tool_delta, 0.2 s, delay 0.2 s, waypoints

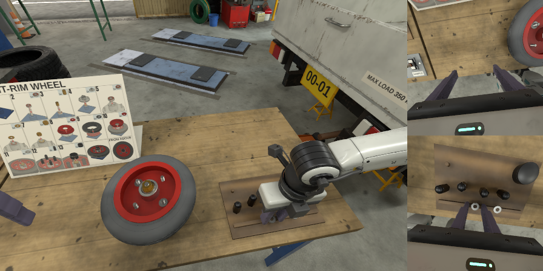R 189 515 181, 0 100 0, 99 0 16, 35. L -398 361 116, 0 100 0, 98 0 17, 104. Base. Camera 1364, 0 72 69, 100 0 0

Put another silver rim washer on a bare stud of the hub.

R500500500500500500477 L501500500501500501500 B500500500
